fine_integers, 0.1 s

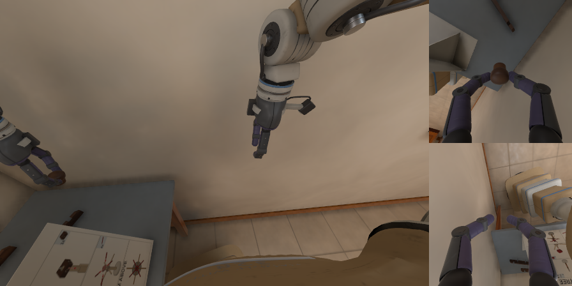R 311 -204 335, 0 0 -100, -92 39 0, 22, tips 0 -20 146, 0 19 147. L 431 334 266, -3 -3 -100, 94 35 -4, 27, tips 0 21 145, 0 -23 146. Base. Camera 98 -23 613, 67 -21 -71, -29 -96 0
31054,-20388,33512,17306,-26180,38,2196,0,-1963,14597,0,1893,14668,43137,33422,26554,-17850,-25799,669,2692,0,2067,14536,0,-2286,14592,0,0,0

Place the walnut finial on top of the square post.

31059,-20402,33543,17313,-26187,39,2197,0,-1996,14600,0,1902,14663,41866,28597,29136,-22426,-22241,2565,1202,0,204,13825,0,437,13475,24,-2,-4
